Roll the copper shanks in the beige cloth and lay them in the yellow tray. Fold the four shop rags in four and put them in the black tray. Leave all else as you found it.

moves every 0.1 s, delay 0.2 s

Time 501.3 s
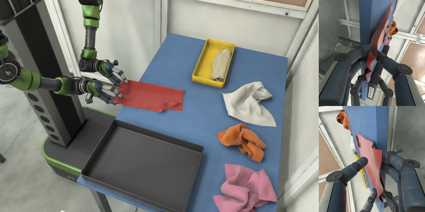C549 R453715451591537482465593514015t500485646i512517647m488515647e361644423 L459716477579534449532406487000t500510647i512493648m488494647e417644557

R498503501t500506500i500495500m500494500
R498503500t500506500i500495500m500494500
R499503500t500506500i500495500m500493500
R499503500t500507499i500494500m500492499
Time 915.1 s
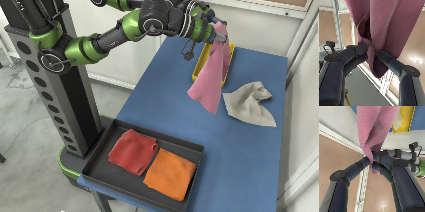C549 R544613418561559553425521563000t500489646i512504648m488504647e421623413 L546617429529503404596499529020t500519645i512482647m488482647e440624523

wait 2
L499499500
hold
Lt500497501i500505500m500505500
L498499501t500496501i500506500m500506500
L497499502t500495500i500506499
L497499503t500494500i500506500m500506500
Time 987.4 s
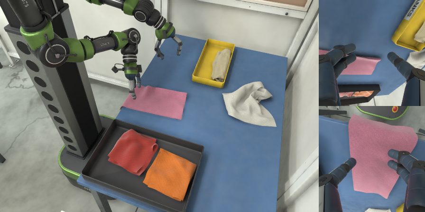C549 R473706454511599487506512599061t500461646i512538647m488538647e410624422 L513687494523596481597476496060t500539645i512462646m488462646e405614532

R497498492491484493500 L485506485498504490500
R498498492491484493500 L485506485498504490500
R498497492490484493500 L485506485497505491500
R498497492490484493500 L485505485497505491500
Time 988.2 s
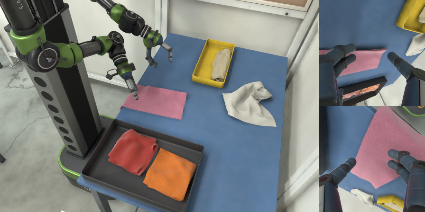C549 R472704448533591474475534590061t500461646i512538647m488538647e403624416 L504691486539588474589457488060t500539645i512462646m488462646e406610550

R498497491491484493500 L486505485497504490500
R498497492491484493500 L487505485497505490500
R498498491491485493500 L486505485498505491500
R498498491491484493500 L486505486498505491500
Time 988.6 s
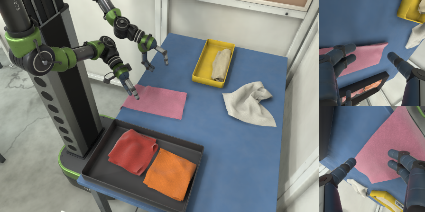C549 R472703446544585472463546581061t500461646i512538647m488538647e401624411 L499693481547583470584447485060t500539645i512462646m488462646e416609560

R498498491490484493500 L486505486498504491500
R498498491490484493500 L486506486498504491500
R497498491490484493500 L486506486498504491500
R498497491491484493500 L486506486498505491500
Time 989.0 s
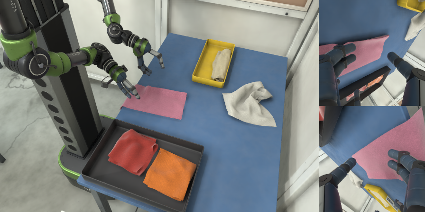C549 R472702443555579472453557568061t500461646i512538647m488538647e398624406 L495694476554577465577438482060t500539645i512462646m488462646e431610565

R498497491491484493500 L485506486498505491500
R498497491491484493500 L485506486499504491500
R498498490491484493500 L485506486499504491500
R498498490491484493500 L486507486499504491500
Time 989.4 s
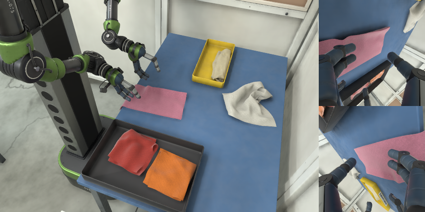C549 R472701440566571475447567552061t500461646i512538647m488538647e397623401 L491696472559570460569430480060t500539645i512462646m488462646e446613563

R498498490491484493500 L486507486498504491500
R497498491491485493500 L486506486498504491500
R497498492492487494500 L488505489498504492500
R498498494494490495500 L490503491499503494500
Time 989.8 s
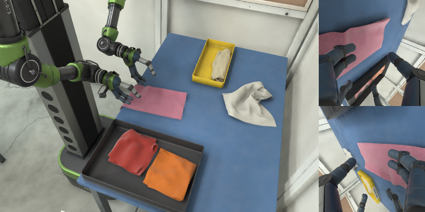C549 R472700437575563481445576535061t500461646i512538647m488538647e395622395 L486698467564563456560423479060t500539645i512462646m488462646e456616556

R499499497496493497500 L494502495
hold
hold
L499500500
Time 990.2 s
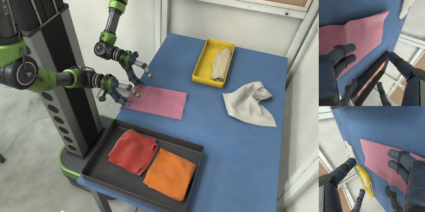C549 R471700435580558485446581523061t500461646i512538647m488538647e394621392 L484699464567558454555419478060t500539645i512462646m488462646e458618549

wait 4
R500500499 L500500499
hold
hold
hold
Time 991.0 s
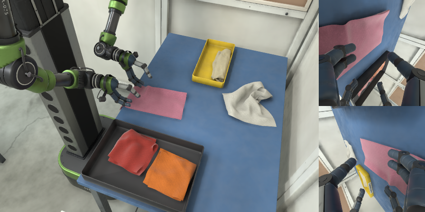C549 R471700435580558485446581522061t500461646i512538647m488538647e394620392 L483699464567558454555419478060t500539645i512462646m488462646e458618549

R500499500 B499500500
B492501500
B478504499
B462507499
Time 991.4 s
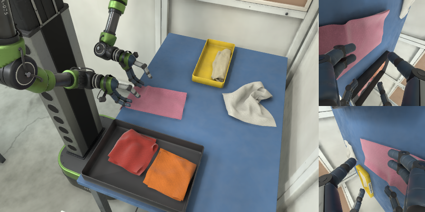C549 R471700435580558485446581522061t500461646i512538647m488538647e393620392 L483699464567558454555419478060t500539645i512462646m488462646e458618549

B451509499
L494498504 B445509499
B445509498
B451508499
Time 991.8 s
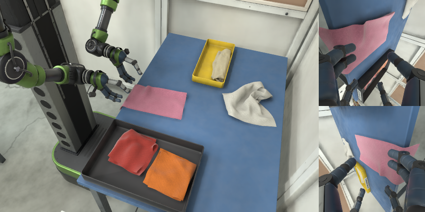C549 R457700444580558485446581523061t500461646i512538647m488538647e382620399 L469699473567558453555419477060t500539645i512462646m488462646e447618556

B462507499
B476504499
hold
hold
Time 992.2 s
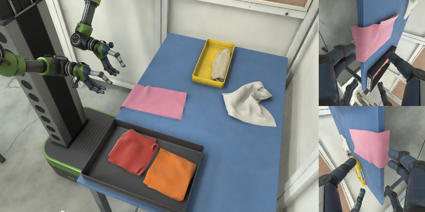C549 R439699455580557485446581523061t500461646i512538647m488538647e363620411 L451699484567557453554419478060t500539645i512462646m488462646e428619567

hold
hold
hold
R497499502
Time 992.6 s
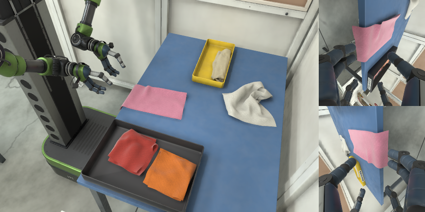C549 R440700454580558485446581523061t500461646i512538647m488538647e361620412 L452700483566558453555419477060t500539645i512462646m488462646e426619568

hold
hold
hold
hold
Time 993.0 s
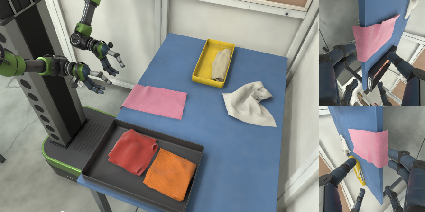C549 R439700455580558485446581523061t500461646i512538647m488538647e361620412 L451699484567558453554419477060t500539645i512462646m488462646e427619568

R500503500 L500503500
R499509500e500509500 L499509500e500509500
R499518501e500518500 L499518500e500518500
R499527500e500526501 L499527500e499526499
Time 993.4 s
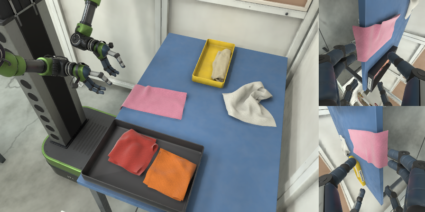C549 R439700455580558485446581523061t500461646i512538647m488538647e361620412 L452700483567558453554419477060t500539645i512462646m488462646e427619568

R500532500e501529503 L500532500e499529497
R500532500e501529503 L500532500e499529497
R500530500e501528501 L500530500e500528499
R499527500e500528500 L500527501e500528500
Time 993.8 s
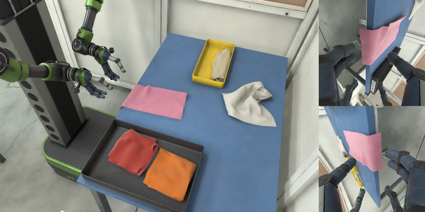C549 R439709455580558485446581523061t500461646i512538647m488538647e361627413 L452709483567558453554419477060t500539645i512462646m488462646e426625568

R499526500e500527499 L499526501e501527501
R499522500e499526496 L499523501e502526503
R500515500e498521495 L499515500e502520505
hold
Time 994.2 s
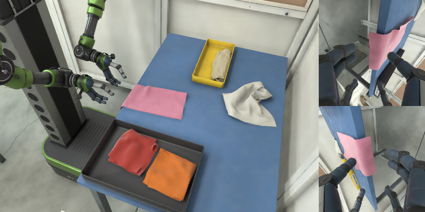C549 R439718455580558485446581523061t500461646i512538647m488538647e362636413 L452718484567558453554419477060t500539645i512462646m488462646e426635567

hold
R499501500
hold
hold
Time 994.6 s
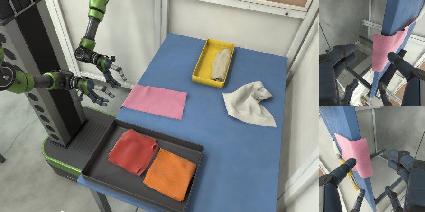C549 R439721455580558485446581523061t500461646i512538647m488538647e361642412 L452720484567558453554419477060t500539645i512462646m488462646e427640569

hold
R500500500500500499500t500497500i500503500m500503500 L501501499500500499500t500503500i500497500m500497500
R501501500 L502502499499500498500
R502501499499500497500 L503502498498500496500
R503501499498500497500 L503503498498500495500
R503501499498500496500 L504503497498500495500
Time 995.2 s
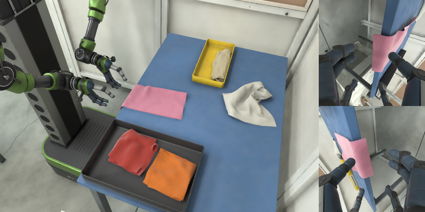C549 R439721455581557485446581523065t500458646i512540647m488541647e361642412 L452721483567557453553418478064t500541645i512460646m488460646e426640568

R503502499498500496500 L505504497498500494500
R503502499498500495500 L505503496498500494500
R504502499498500495500 L505504497498500494500
R504502499498500495500 L505504497498500494500
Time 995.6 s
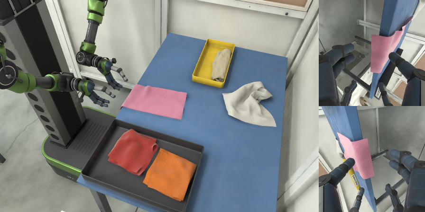C549 R441722454583553484450584521066t500458646i512541647m488541647e362642414 L453722482571552451548415480065t500542645i512459646m488459646e424641565

R504502498498500496500 L505504497497500494500
R503502499499500496500 L505503497497500494500
R503502499499500496500 L505503496497500494500
R503501499498500496500 L505503496498500494500
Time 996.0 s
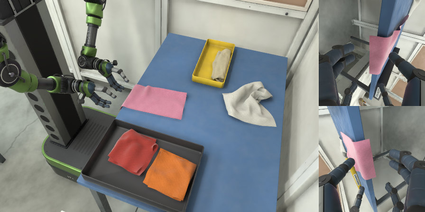C549 R442722454586549482455587519066t500458646i512541647m488541647e363643418 L455723481574545450542411482065t500542645i512459646m488459646e421643560

R504501499498500496500 L505504496498500494500
R504502499498500496500 L505504497498499494500
R503502499498499496500 L505504497498499495500
R503502499498500495500 L507503496498500496500
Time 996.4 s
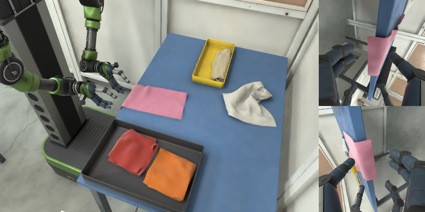C549 R443722453588544482459589517066t500458646i512541647m488541647e364644421 L457724480577539449536408485065t500542645i512459646m488459646e419644554

R503501499498500495500 L510502495499500497500
R504502499498500496500 L512501494
R504502499498500496500 L514501493
R504502499498500496500 L514500493
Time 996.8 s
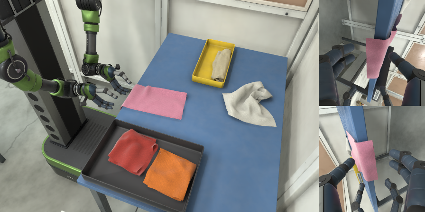C549 R445723453590539481463592515066t500458646i512541647m488541647e366645425 L460725478579534448532406487065t500542645i512459646m488459646e416645548

R504501499499500496500 L515500493
R506501498499500497500 L515500493
R508501497 L515500493
R510500497 L513497494
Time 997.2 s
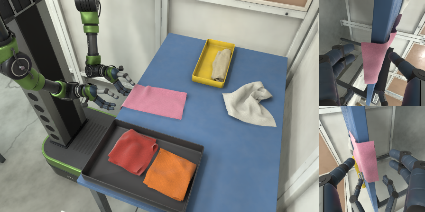C549 R446724453592535481467594514066t500458646i512541647m488541647e368645430 L465725476579534449532406486065t500542645i512459646m488459646e415645545

R511500496 L509493496
R511500496 L504489499
R511500496 L498487501
R511499497 L494485503
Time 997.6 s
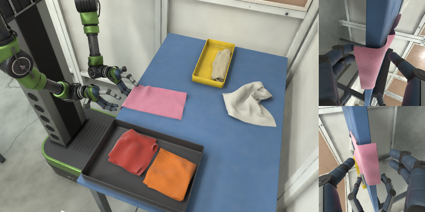C549 R450724451592534480468594513066t500458646i512541647m488541647e368645432 L469724474579534449532406486065t500542645i512459646m488459646e414645544

R511500496 L492485503
R511499496 L494484503
R511500496 L495484502
R512500496 L495483502
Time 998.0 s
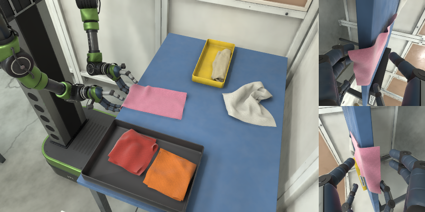C549 R453724450592534480468594513066t500458646i512541647m488541647e369645433 L467719475579534449532406486065t500542645i512459646m488459646e413645551

R512500497 L495483502
R510500497 L495486502
R507499498 L495490502
R504499498 L496494501
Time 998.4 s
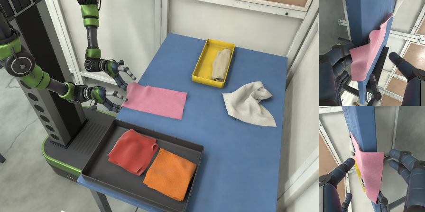C549 R457724449592534480468594513066t500458646i512541647m488541647e370646435 L466714475579534449532406486065t500542645i512459646m488459646e413643558

hold
hold
hold
hold
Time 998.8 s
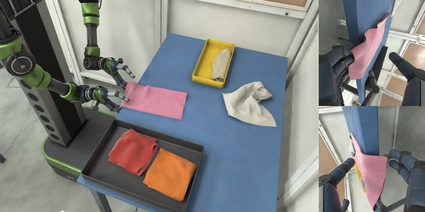C549 R459724448592534480468594513066t500458646i512541647m488541647e370646435 L465712476579534449532406486065t500542645i512459646m488459646e414643561

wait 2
L499501500t500495500i500505500m500505500
L499502499
L498503499t500495500i500505500m500505500
L498503499t500495500i500505500m500505500
L498503499t500495500i500505500m500505500
L499503499499500500500t500495500i500505500m500505500
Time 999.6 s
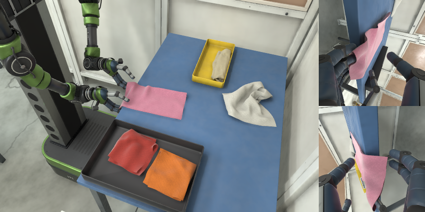C549 R459724448592534480468594513066t500458646i512541647m488541647e370646435 L465713476579534449532406487057t500537645i512463646m488463646e414643560

L499503499t500495500i500505500m500505500
L498503500t500495500i500505500m500505500
L498503500t500495500i500504500m500505500
L498503500t500495500i500505500m500505500
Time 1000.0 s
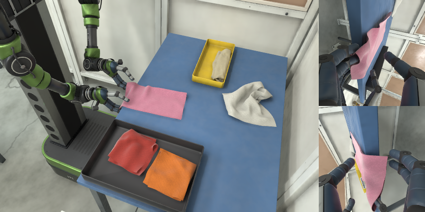C549 R459724448592534480468594513066t500458646i512541647m488541647e370646435 L464714475579534448532406487046t500532645i512469646m488469646e414643559

L499503500t500495500i500504500m500505500
L499503500t500495500i500504500m500505500
L498503500t500495500i500504500m500505500
L498503500t500495500i500504500m500505500
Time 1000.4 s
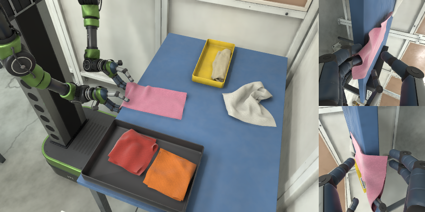C549 R459724448592534480468594513066t500458646i512541647m488541647e370646435 L464715475579533448532406487034t500526645i512474646m488475646e415644558

L498504500t500495500i500504500m500505500
L498504500t500495500i500504500m500505500
L498504500t500495500i500504500m500505500
L498503500t500495500i500504500m500505500
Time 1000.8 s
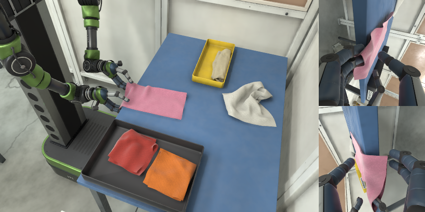C549 R459724448592534480468594513066t500458646i512541647m488541647e370646435 L464716475579533448532406487023t500520645i512479646m488481646e415644556

L498504501t500495500i500504500m500505500
L498504501t500495500i500504500m500505500
L498504501t500495500i500504500m500505500
L499503501t500495500i500504500m500505500
